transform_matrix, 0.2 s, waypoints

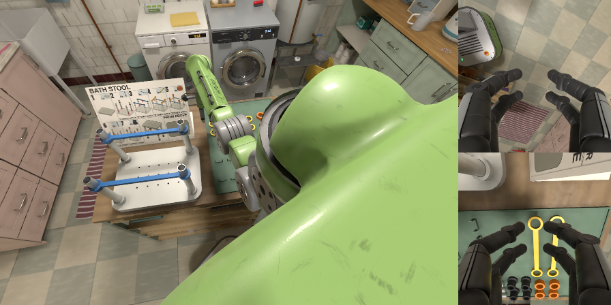R 564 -420 148, -1 0 -100, 79 -61 -1, 24, tips 18 -20 147, 18 20 146, -18 20 147, -18 -20 147. L 162 584 162, 0 0 -100, 26 97 0, 34, tips 18 25 146, 18 -25 146, -18 -25 147, -18 25 147. Base. Head -47 59. Camera 79 -50 812, 35 -38 -86, -73 -68 0
right matrix: 0.608 0.794 -0.013 0.564 0.794 -0.608 0.002 -0.420 -0.006 -0.011 -1.000 0.148; gripper: 0.024; thumb: 0.018 -0.020 0.147; index: 0.018 0.020 0.146; middle: -0.018 0.020 0.147; ring: -0.018 -0.020 0.147
left matrix: -0.967 0.257 -0.003 0.162 0.257 0.967 0.003 0.584 0.004 0.002 -1.000 0.162; gripper: 0.034; thumb: 0.018 0.025 0.146; index: 0.018 -0.025 0.146; middle: -0.018 -0.025 0.147; ring: -0.018 0.025 0.147
base: 0.000 0.000 0.000
head: -0.823 1.025

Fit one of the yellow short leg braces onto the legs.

right matrix: 0.606 0.795 -0.012 0.533 0.795 -0.606 -0.005 -0.460 -0.011 -0.006 -1.000 0.116; index: 0.018 0.020 0.147
left matrix: -0.967 0.257 -0.004 0.162 0.257 0.967 0.002 0.584 0.004 0.001 -1.000 0.162; gripper: 0.035; thumb: 0.018 0.025 0.147; index: 0.018 -0.025 0.147
head: -0.821 1.025
